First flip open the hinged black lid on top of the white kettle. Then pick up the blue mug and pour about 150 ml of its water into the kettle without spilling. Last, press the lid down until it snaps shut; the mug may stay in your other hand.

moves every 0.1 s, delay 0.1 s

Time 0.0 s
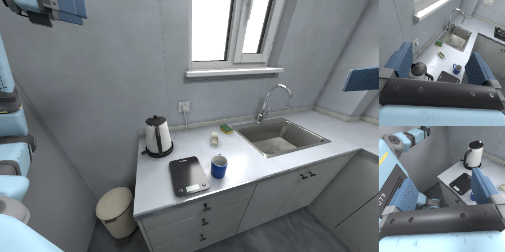C530 R572515298407518533533497594094e646591239 L431480361574516565566499425094e363567326

hold
L501504502499499500500
L503511506497496501494
L505520512495493502500
L507528516494490502495
L509534519492488502500
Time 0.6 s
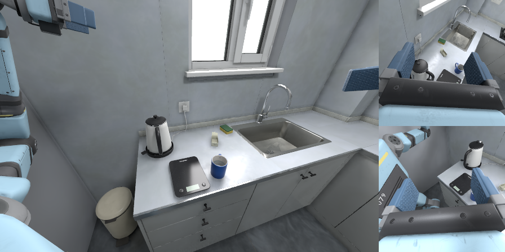C530 R572515298407518533533497594094e646591239 L433489366567522571573495432083e363570326

L510538521491487503495
L510540522491486503500
L509540522491486503495
L509540522490486503500
L510540521490486503495
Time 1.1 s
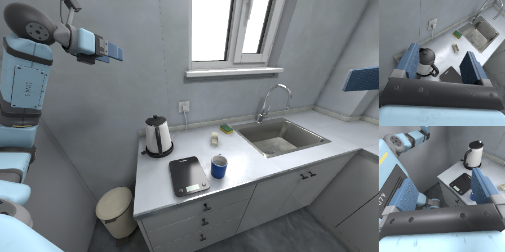C530 R572515298407518533533497594094e646591239 L439511378545539580589489455073e361573322

L510540521491486503500e496496498
L510540521491487503494e499494501
L510541521490487503500e501492504
L509540521490486503495e507497510
L509540520490486503500e515506515
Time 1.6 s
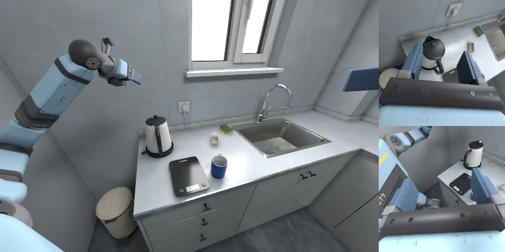C530 R572515298407518533533497594094e646591239 L444533390521556580598489482057e362570324

L510540520491486503495e522513518
L510540521491486503500
L510540520491486502495
L510539519490486502500e521509515
L510539519490487503497e515495514
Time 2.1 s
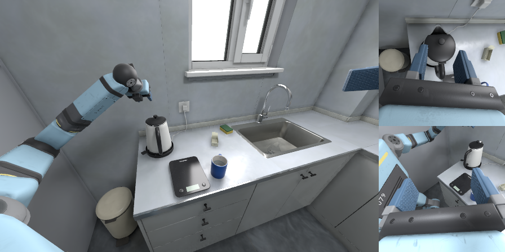C530 R572515298407518533533497594094e646591239 L449554400500569572599492508047e372577332

L509536518492488503500e514493513
L508532515493489502500e513496511
L507525512494491502500e511494510
L504517508496494501500e506491507
L502509504498497500500e503493504
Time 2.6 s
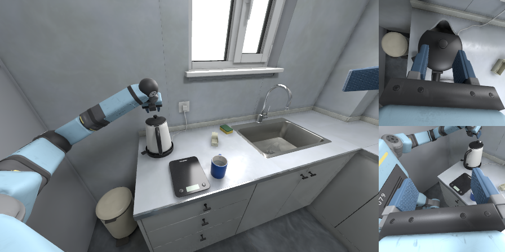C530 R572515298407518533533497594094e646591239 L453572409481578559595499531044e380574339

L501503501499499500497e500497501
L500500500500500500497
L500500500500500500497
hold
hold
L500501501
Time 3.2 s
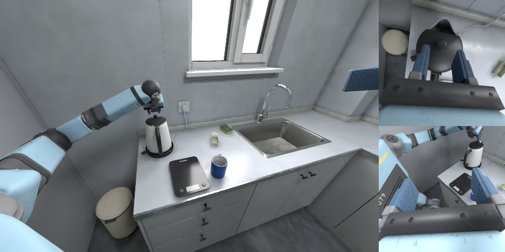C530 R572515298407518533533497594094e646591239 L454573410481579558595500532041e380573340

L498507505
L497513510500501500500
L496518514
L496519515
L497517513500501500500
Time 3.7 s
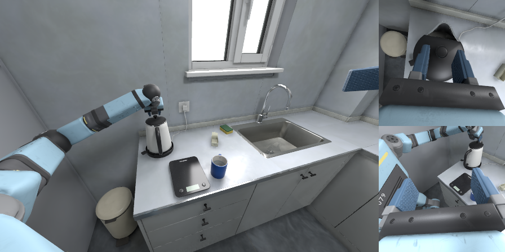C530 R572515298407518533533497594094e646591239 L452580416481579559595500531041e380575339

L498514509
L499508505
hold
hold
L500499499500500500495
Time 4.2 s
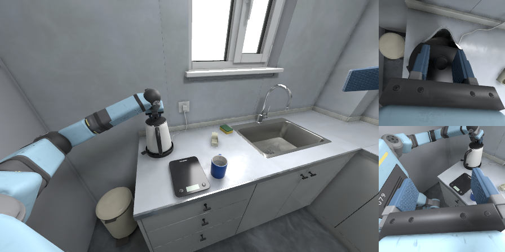C530 R572515298407518533533497594094e646591239 L451584418482579559595500530041e380576338

hold
hold
L500500500500500500495
hold
L500500500500500500495
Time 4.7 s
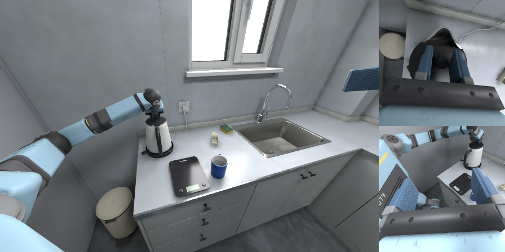C530 R572515298407518533533497594094e646591239 L451584418482579559595500530031e380576338

hold
L500500500500500500495
hold
L499500500500500500495
L499500500
hold
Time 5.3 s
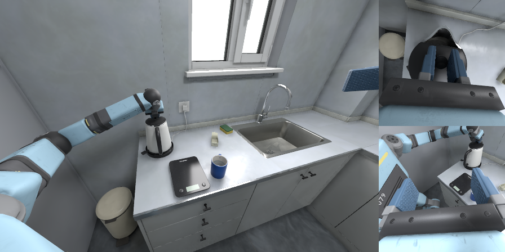C530 R572515298407518533533497594094e646591239 L451584418482579559595500530023e380576338

L500499500501500500500
L500493498503500501500
L501487495506500502500
L502482491508500502500
L503481488509500503500
L504482485510500503500
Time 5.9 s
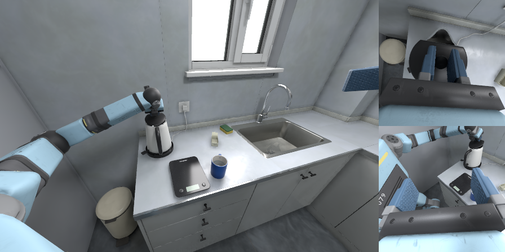C530 R572515298407518533533497594094e646591239 L452578415479572566595500530023e379575338

L505484483510500503500
L506487481509500503500
L506490481509500503500
L506494480509500503500
L506496480508500503500
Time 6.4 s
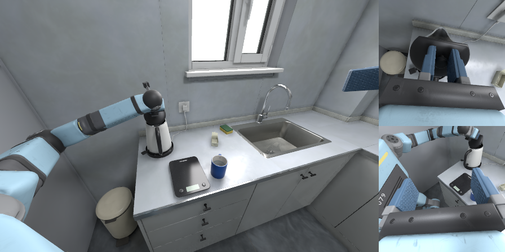C530 R572515298407518533533497594094e646591239 L456570404475555580595500530023e376573337

L505499482507500502500
L504501487506500502517
L502502493
L501502498
hold
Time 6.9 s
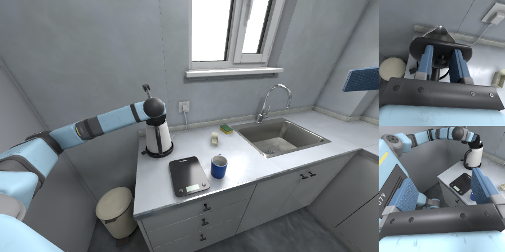C530 R572515298407518533533497594094e646591239 L458569398473547584595500530040e376574336

hold
hold
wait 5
L502496493e497493501
L505493486e499486504
L511492480497501500500e503485507
